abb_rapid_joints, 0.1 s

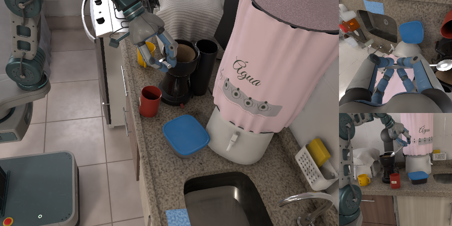R joints -18 25 7 74 44 53 -105, 663 -166 1238, 50 -48 -72, 64 77 -7, 17, tips 0 -18 156, 18 0 156, 0 18 156, -18 0 156. Torso joints 581. Camera 476 -796 1803, 21 60 -77, 97 -21 10
MoveAbsJ [-17.7,24.8,7.0,73.8,44.0,53.2,-105.0], vmax, fine, tool0;
g_MoveTo 17.1;
Set_thumb [0.0,-17.8,156.2];
Set_index [17.8,0.0,155.9];
Set_middle [0.0,18.3,155.8];
Set_ring [-18.2,0.0,155.9];
Set_torso [581.1];

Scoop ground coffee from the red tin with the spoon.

MoveAbsJ [-23.1,24.8,12.6,72.2,56.6,47.0,-115.2], vmax, fine, tool0;
g_MoveTo 2.1;
Set_thumb [-1.0,3.4,144.1];
Set_index [-16.3,1.0,131.9];
Set_middle [-5.0,-19.7,126.8];
Set_ring [22.7,1.0,122.0];
